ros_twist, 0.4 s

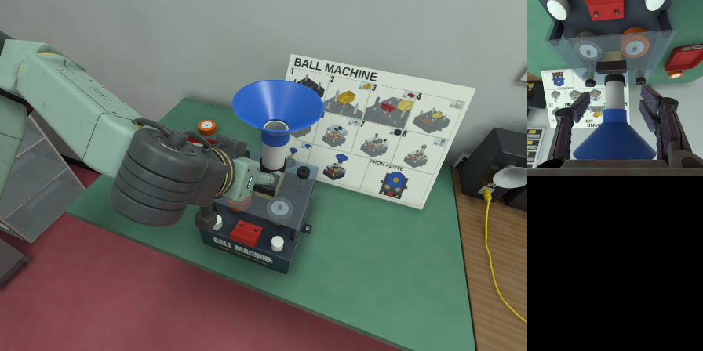R 458 -425 208, 65 -38 -66, 51 86 0, 80. Base. Camera 131 -409 556, 66 -7 -75, -8 -100 3

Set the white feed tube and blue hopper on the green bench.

twist: {linear: {x: 0.135, y: -0.081, z: -0.048}, angular: {x: -0.31, y: -0.51, z: 0.00}}
gripper: {position: 0.080}
cmd_vel: {linear: {x: 0.000, y: 0.000}, angular: {z: 0.000}}
